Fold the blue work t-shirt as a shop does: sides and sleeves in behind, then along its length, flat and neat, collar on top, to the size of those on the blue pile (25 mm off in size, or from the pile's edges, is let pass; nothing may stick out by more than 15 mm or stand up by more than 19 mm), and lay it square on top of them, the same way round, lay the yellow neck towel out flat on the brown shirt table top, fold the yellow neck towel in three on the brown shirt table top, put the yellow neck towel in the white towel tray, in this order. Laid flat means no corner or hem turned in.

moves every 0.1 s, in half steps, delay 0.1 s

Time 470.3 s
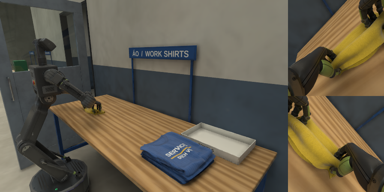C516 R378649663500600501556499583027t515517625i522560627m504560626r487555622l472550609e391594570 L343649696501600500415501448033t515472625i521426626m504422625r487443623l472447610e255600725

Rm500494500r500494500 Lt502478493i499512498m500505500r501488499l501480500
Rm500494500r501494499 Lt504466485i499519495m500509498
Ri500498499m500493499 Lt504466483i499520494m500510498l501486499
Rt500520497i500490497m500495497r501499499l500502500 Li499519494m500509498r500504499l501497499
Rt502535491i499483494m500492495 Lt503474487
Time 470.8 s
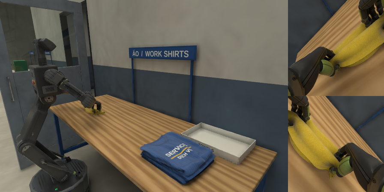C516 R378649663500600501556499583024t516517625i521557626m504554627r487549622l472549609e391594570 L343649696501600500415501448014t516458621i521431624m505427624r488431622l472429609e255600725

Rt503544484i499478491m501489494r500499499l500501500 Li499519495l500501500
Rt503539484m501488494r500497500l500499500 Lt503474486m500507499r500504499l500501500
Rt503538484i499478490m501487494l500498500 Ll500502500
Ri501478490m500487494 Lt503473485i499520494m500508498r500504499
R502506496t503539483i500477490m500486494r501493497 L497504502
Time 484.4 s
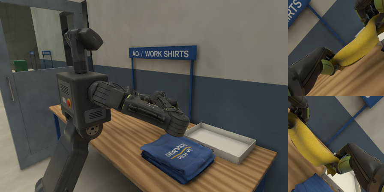C516 R542605518529593524554464576008t519529625i522553627m506551627r488545621l472549609e529576413 L509607552529593524417537459011t517456622i521431625m504430625r488436621l472433609e414591576

B502444500
B502447500
B502449500
B501451500
B501454500
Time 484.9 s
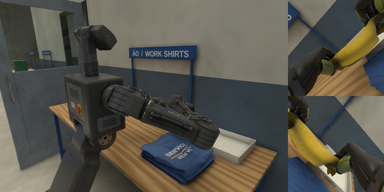C516 R562605495529593523554464576008t519529625i522553627m506551627r488545621l472549609e549576390 L529607529529593524417537459011t517456622i521431625m504430625r488436621l472433609e433591553

B501457500
B502460500
B502463500
B501466500
B501469500
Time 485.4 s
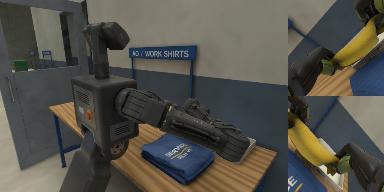C516 R577605477529593524554464576008t519529625i522553627m506551627r488545621l472549609e564576372 L544607511529593524417537459011t517456622i521431625m504430625r488436621l472433609e448591535

B501472501
B501476501
B500480500
B500483499
B501487500
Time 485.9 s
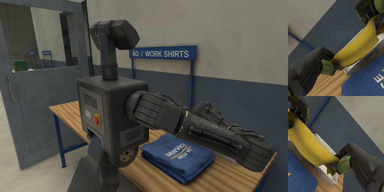C516 R586605466529593524554464576008t519529625i522553627m506551627r488545621l472549609e573576361 L553607500529593524417537459011t517456622i521431625m504430625r488436621l472433609e457591524

B501490500
B500494500
hold
hold
hold
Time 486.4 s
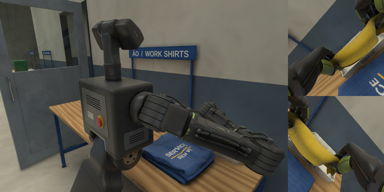C516 R590605463529593524554464576008t519529625i522553627m506551628r488545621l472549609e576576358 L556607497529593524417537459011t517456622i521431625m504430625r488436621l472433609e460591521

hold
hold
hold
hold
E497499
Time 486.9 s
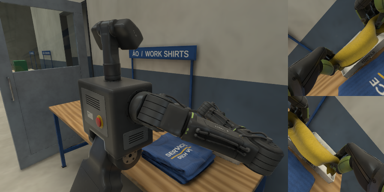C516 R589605463529593523554464576008t519529625i522553627m506551628r488545621l472549609e576576358 L556607497529593524417537459011t517456622i521431625m504430625r488436621l472433609e460591521

E479492
E450482
E422472
E412468
E424472
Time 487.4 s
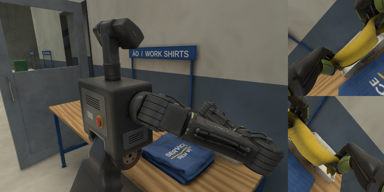C516 R589605463529593523554464576008t519529625i522553627m506551628r488545621l472549609e576576358 L556607497529593524417537459011t517456622i521431625m504430625r488436621l472433609e460591521

E452483
hold
hold
hold
hold
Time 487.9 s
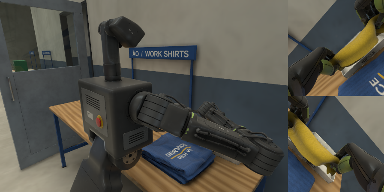C516 R589605463529593523554464576008t519529625i522553627m506551628r488545621l472549609e576576358 L556607497529593524417537459011t517456622i521431625m504430625r488436621l472433609e460591521

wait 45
R497496501
Re502504504 L497496501e503504502
Re503508502 Le506508502
R497496498e503514502 Le508514503
Re505516503 Le511514502
Re506518506 L497496498e512518503
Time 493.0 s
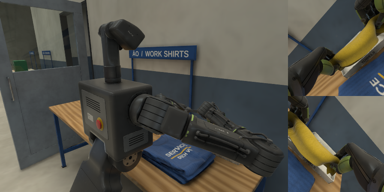C516 R589605463529593524554464576008t519529625i522553627m506551628r488545621l472549609e576577358 L556607497529593524417537459011t517456622i521431625m504430625r488436621l472433609e461592521

Re507518507 Le514518504
Re507522507 Le516520505
Re507524507 Le516522505
Re507524507 Le517522504
Re506524509 Le517522504
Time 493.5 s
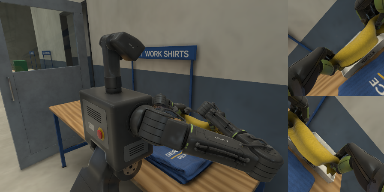C516 R589605463529593523554464576008t519529625i522553627m506551628r488545621l472549609e578583359 L556607497529593524417537459011t517456622i521431625m504430625r488436621l472433609e465598522

Re506524509 Le517522504
Re506522509 Le517520504
Re506522509 Le515520503
Re504520508 Le513518502
R497498501e504518508 Le512516500
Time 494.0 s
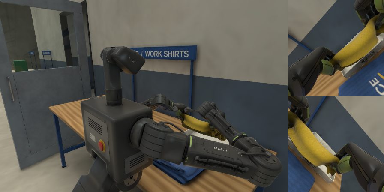C516 R589604463529593523554464576008t519529625i522553627m506551628r488545621l472549609e580589361 L556607497529593524417537459011t517456622i521431625m504430625r488436621l472433609e469603523

Re503514507 L498498499e509512501
Re502512504 Le507510500
R497498501e502510504 Le504508501
Re502508501 L497500501
hold
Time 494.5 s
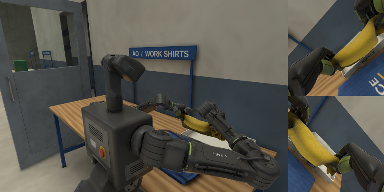C516 R589605463529593523554464576008t519529625i522553627m506551628r488545621l472549609e581592363 L556607497529593524417537459011t517456622i521431625m504430625r488436621l472433609e472606523

hold
hold
hold
hold
R503498502501500498500 L504498505
R512498508 L512498510501500498500
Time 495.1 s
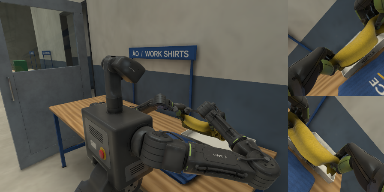C516 R589605463529593524554464576008t519529625i522553627m506551628r488545621l472549609e581593363 L556607497529593524417537459011t517456622i521431625m504430625r488436621l472433609e472607523

R522500517502500497500 L522498517503500495500
R531500523504500493500 L531500523504500493500
R538500525504500493500 L537502527504500493500
R542500527506500494500 L542502530504500493500
R543502529507500493500 L544502531504500493500
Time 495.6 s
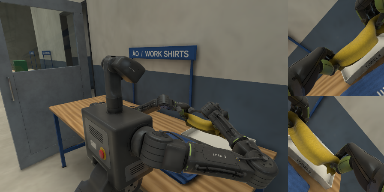C516 R597605468532591525553461575008t519529625i522554627m506551628r488545621l472549609e581594365 L563607502532591526418540460011t517456622i521431625m504430625r488436621l472433609e473607523

R543502529505502492500 L543504529504500493500
R543502529505502492500 L543504529505500492500e506496499
R541504529507500493500 L542506530505500492500
R542504527507500493500 L541506532504500493500
R542504527505500492500 L541506529504500493500
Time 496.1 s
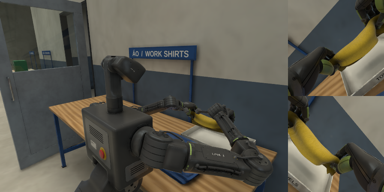C516 R609606476537588530551454573008t519529625i522554627m506551628r488545621l472549609e581596370 L576609510537588530420547462011t517455621i521431626m504430625r488436621l472433609e475606522

R543508529504500493500 L542508527505500492500
R542512527506500494500e499504523 L543512529505500492500
R543514526507502493500 L543516529504500493500
R543514526505502492500 L542516527504500493500
R542518527504500493500 L542520527504500493500
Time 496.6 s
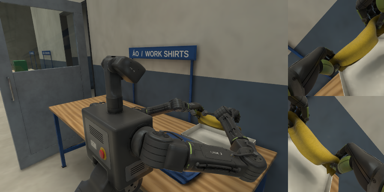C516 R622610484542585533548448571008t519529625i522554627m506551628r488545621l472549609e580598377 L589612518541585533423552464010t517455621i521431626m504429625r488436621l472433609e479607519

R542522527504500493500 L542524527504500493500
R538526525506500494500 L539526528504500493500
R536526526506500494500 L536526526504500493500
R532526524504500493500 L531526525504500493500e519500482
R530528524504500493500 L528530526504498493500e522498481
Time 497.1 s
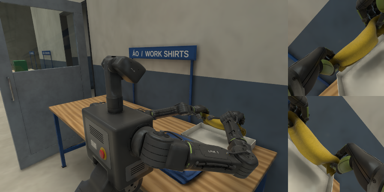C516 R634617492545581536546444569008t519530625i522554627m506552628r488545621l472549609e579601385 L601620526546581536425557466010t517455621i521430626m504429625r488436621l472433609e485608513

R528534523 L528534523
R526538522 L526538522502500497500
R521536519502502497500 L521538519
R516534515 L516536515
R510526511 L510526511
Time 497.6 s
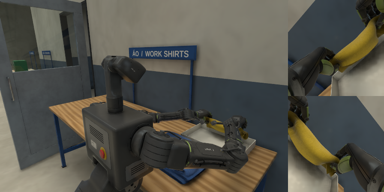C516 R642626498548579538544441568008t519530625i522554627m506552628r488545621l472549609e576604394 L609630532548579538427560467010t517455621i521430626m504429625r488436621l472433609e490608508

R507514507 L504514508
R502506501 L501506503
R497500501501500498500
hold
L496496499501500498500
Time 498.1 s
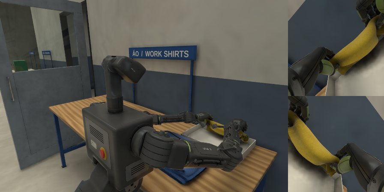C516 R644631500548579538544441567008t519530625i522554627m506552628r488545621l472549609e574605398 L611634534548579538427560467010t517455621i521430626m504429625r488436621l472433609e493608504

hold
hold
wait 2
R497494501 L496494502
hold
R496494499
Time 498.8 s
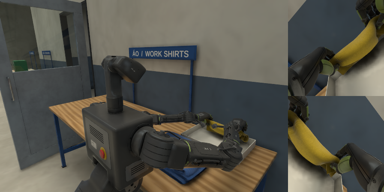C516 R644631500548579538544441567008t519530625i522554627m506552628r488545621l472549609e574605398 L611634534548579538427560467010t517455621i521430626m504429625r488436621l472433609e493608505

hold
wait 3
R497500501 L496500499
R497504501500500500500 L496504499500500500500
R497508501499500502500 L496508502499500502500
R497510501499500502500 L496510502496500502500
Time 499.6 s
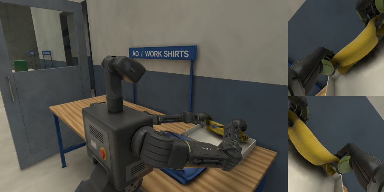C516 R644632500548579538544441567008t519530625i522554627m506552628r488545621l472549609e574605399 L611635534548579538427560467010t517455621i521430626m504429625r488436621l472433609e493609505

R497512501498500503500 L496512502496500502500
R497514501497500505500 L494512501497500505500
R494510501496500507500 L494510498496500507500
R491510499493500507500 L492506497493498507500
R488506497492500509500 L488504497491498511500
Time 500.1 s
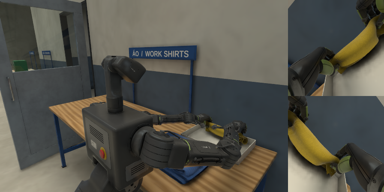C516 R644636501544583535547445569008t519530625i522554627m506552628r488545621l472549609e574604401 L611639535544582535424555465010t517455621i521430626m504429625r488436621l472433609e494608504

R486504493491500511500 L484504492490500512500m500508497
R484504492490500512500e504478501 L482504491491500511500
R482504491490500512500e506478502 L482502491491500511500
R485502490491500511500 L482502491490500512500i499522493
R485504490492500512500 L485500490490500512500
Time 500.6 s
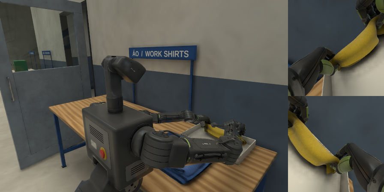C516 R641638499535589528552457574008t519529625i522553627m506551627r488545620l472549609e575599400 L607641533535589528419544460011t517456622i521431626m504430624r488436621l472433609e493607506

R487504491491500513500 L487500491491500511500
R487502491490500512500 L488498490491500511500r500502500
R487500491490500512500 L485500490490500512500
R487500491490500512500 L485500490490500512500r500502500
R487500491490500512500 L487500491490500512500r500503499
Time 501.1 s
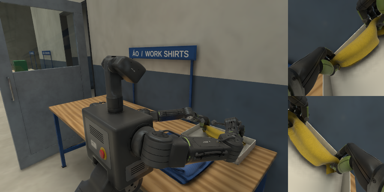C516 R637640496525595520556469577008t519528625i522553626m506550627r488544620l472549609e576596401 L604642530525595519415531457011t517456622i521431625m504430624r488437621l472433609e493605506

R487502491490500512500 L488500490490500512500t503472484
R485502490490500512500 L486500488492500512500
R485502490490500512500 L485500490492500512500
R490504493491500511500 L489500495490500512500r500502500
R492506497491500511500t502543480 L492504497491500511500
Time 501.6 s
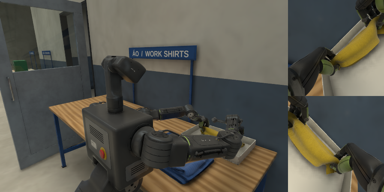C516 R634642494514599511559483579008t519528625i522552626m506550627r488543620l472549609e575594403 L600643527514598511412517455011t517457622i521431625m504431624r488438620l472433609e495602506

R496508499493500510500 L497506498492502509500
R497510501495500508500 L497510501494500506500
R497510498 L498508499497500505500r500501500e513484484
R497506498496500502500 L497506498498500503500e511484490
R497502498
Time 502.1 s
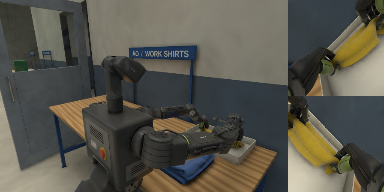C516 R634645494506600505560492580008t519528625i522551626m506549627r488543619l472549609e572593410 L600646527506600505411508455011t517457622i521432625m504431624r487438621l472433609e498599502

Lm500507498
Lr500501500
L496498499
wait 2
R495498497
hold
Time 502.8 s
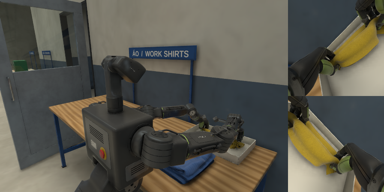C516 R634645494506600504560493580008t519527625i522551626m506549626r488543619l472549609e572593411 L600646527506600504411507454011t517457622i521432625m504431624r487438621l472433609e499598502

hold
hold
R495500497 L494500498
R495502497499500502500 L495502497499500502500
R495502497498500503500 L496502499498500503500
R495504497498500503500 L497502498498500503500e511482490
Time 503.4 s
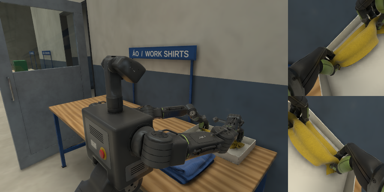C516 R633646493505600504560494580008t519528625i522551626m506549626r488543619l472549609e572593411 L599647527505600504411506454011t517457622i521432625m504431624r487438621l472433609e499598502

R494506498498500503500 L495504497498500503500
R495506497495500504500 L496502499496500502500
R495506497 L497502498496500502500
hold
R496504495499502502500
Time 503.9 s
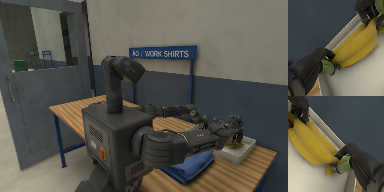C516 R633647493503600502560497580008t519527625i522551626m506549626r488543619l472549609e570592415 L599648527503600501411503454011t517457622i521432625m504431624r487438621l472433609e501595500

hold
hold
Rt501542481i496476488 Lt503472484r501500500
R493504496t500532488i498487494m499497496r499509502l498507501 L495500497t501484491i500514496m501503499r500496500l500497500e503490502
R493504493t497507497i499510500m498518501r498520503l498519502 Lt499509500i500500499m500495501r500489501l500490501
R493504493t496489499i500523500m499524499r499536503l499526501 Lt498526502i500490500m500490501r500489501l500486500
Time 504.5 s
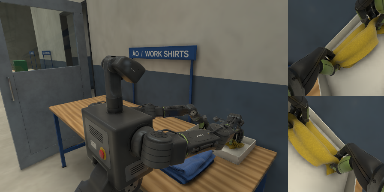C516 R633647493503600502560497580008t519527625i522552626m505550626r488544619l472550610e570592415 L599648526503600502411503454011t517457622i521432625m504431624r488437621l472433609e501594500

R493502493t496483500i499525499m499526500r500526501l502524499 L494500498499500502500t499528502i500488500m500490501r500488500
R491500492t497482499i499522497m500517498r501513499 L492498497t499525501i500489500m500491501r500491500l500494499
R490496493t499489499i499515497m500508499r501506499l502508498 Lt500510500i500492500m500494501e501492503
R492496495t500499499i500504499l501503499 Lt500501500r500498500
R492496495t500502500i501497501r500503500 L494494498t500497500
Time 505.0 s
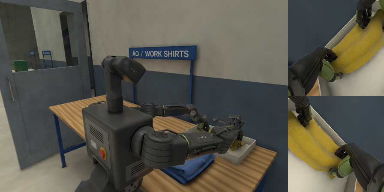C516 R632647492502600501560498580055t514511624i520583624m504580625r487577622l472580609e572594411 L599648526502600501411502454055t515489624i521419625m504419625r487421622l472418609e500593502

R493496493499500502500t501504501i501497502r500497500l500497500 L493496496t500496500r500503500l500503500
R492496495t501508500i500497501m500499500 L493498496499500502500t500492500i500504501m500502500
R491494496t501512499i500495500m500497500l500497500 Lt501487499i500507500m500504499
R490496493t501512499i500494500r500498500l500498500 L495496497t501484497i500510499m500506499
R493496493t500506500m500497500r500497500l500497500 L493496496t501490498m500505499r500503500l500503500
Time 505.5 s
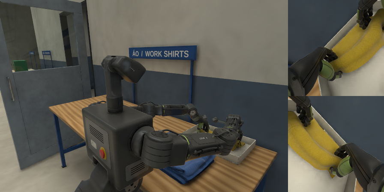C516 R631647491501600501560499580045t515519624i521580625m504579625r488576622l472579609e573594408 L598648526501600501411501454046t515480624i521420626m504419625r487423622l472421609e500593502

R492496495499500502500m500497500r500496500l500496500 Lt500497500i500505500m500504500r500505500l500505500
R491496496t499499500m500497500r500495500l500495500 Lt499502501m500503500r500506500l500506500
R492496495i500498500m500497500 L494496498497500501500t499503501i500501500
R493498493t500499500r500497500l500497500 L492496497i500501500m500502501r500503500l500503500
R493496493t500499501i500499500 Lt500502501r500502500
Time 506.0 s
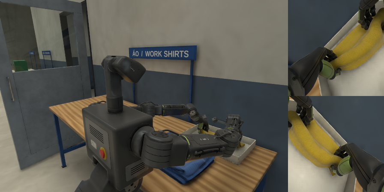C516 R629647490500600500560500580036t515524624i521575625m504575625r488571622l472573609e574594405 L598648525501600500411501454032t515473623i521427625m504426624r487429622l472427609e500593503

R492496495 Lt500502501
Rr500499500l500499500 L495496497r500502500l501502500
Ri500499500m500499500r500499500 Lm500501500
Rl500499500
Rr500499500l500499500 Lr500501500l500501500
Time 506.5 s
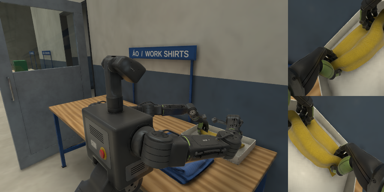C516 R628647489500600500560500580036t515523625i521574625m504573625r488569622l472571609e575595404 L598647525501600500411500454034t515476624i521427625m504427625r487432622l473430609e499593504

Rr500499500
Rm500499501
Rr500499500
Rm500499500
R495496497t500492502i500507502m500507501r500508502l500508501 L494498498t500508502i500493502m500493501r500491501l499492501
Rt500478501i500516502m500521501r500522502l499522499 Lt500523501i500481502m500479501r500479502l499478499
Rt500471499i500525500m500524501r500527501l500528495 Lt500531499i500472500m500471500r500471501l497470495
Rt500475497i500522497m500522499r500520500 Lt500526498i500478498m500474499r501479500l500479495
Rm500514498r500517498l501511496 Li500483496m500481498r500483498l502490496
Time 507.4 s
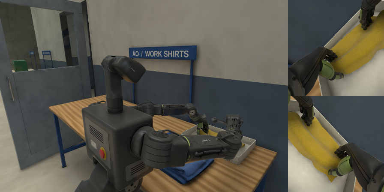C516 R628647488500600500560500580072t515504626i521590628m504590627r488588624l471591608e575595403 L597647525501600500411500454072t515496626i521409627m504409627r487413624l471409608e499593504

Li500494498m500489498l502495497
R496498499i500504499r500507498l500503499 Li500497499m500493498
Rl500502499 Li500501500m500497499r500498499
Lm500500499
Lm500503500
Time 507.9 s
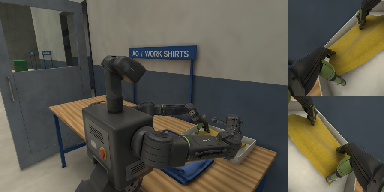C516 R628647488500600500560500580096t515489623i521602625m504604625r488605622l472602603e575595403 L597648525501600500411500454096t515510624i521396625m504389624r487396622l473399604e499593504

L495498497m500505501
R495498497 L493498496m500505502
R492498495 L491498496
R492498495 L491498496
R492498495 L491498496m500502500
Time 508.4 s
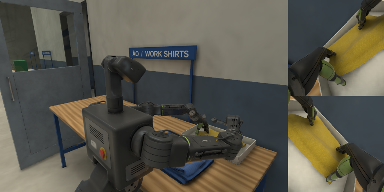C516 R628647488500600500560500580096t515489623i521604625m504604625r488605622l472603603e575595402 L597648524501600500411501454096t515510624i521400626m504394625r488395622l473399604e498593505

R492498495
R493498496 L492500497
R493498496 L492500495
R492498495 L492498495
R492498495 L491498496
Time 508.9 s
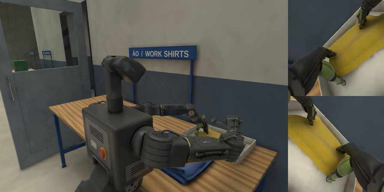C516 R626647487500600500560500580096t515489623i521604625m504604625r488605622l472603603e576596400 L596648524501600500411500454096t515510624i521400626m504396625r488395622l473399604e496594507

R493498496 L491498496
R493498496 Lm501501500
R492498495e503494495 L493498496i500495499
R492498495 L492500495
R493496496 L491500496i500497499
